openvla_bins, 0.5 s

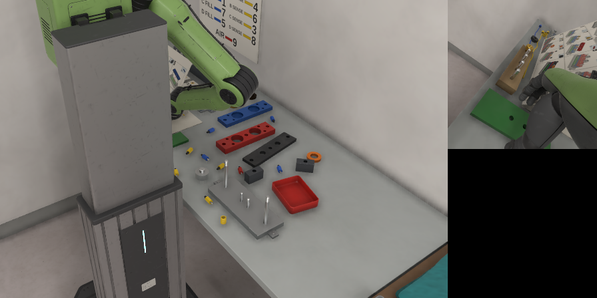R -211 -42 1771, 1 80 61, -58 -49 65, 70, tips 15 4 124, 24 89 125, 6 90 125, -10 40 66. Base. Camera 1085, 2 -80 -60

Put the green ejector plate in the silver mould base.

119 144 142 133 129 127 187 128 128 128 128 128 128 128 127 128 128 128 128 128 128 128
